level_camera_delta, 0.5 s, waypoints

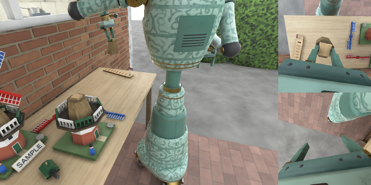R 501 443 1138, 0 100 -1, -97 0 -23, 110. L -203 247 1178, 23 97 -12, -50 1 -87, 39. Base. Camera 1402, 0 51 86, 100 1 0

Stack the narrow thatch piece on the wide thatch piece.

R500500499500500500500 L500499499500500500490 B462520513
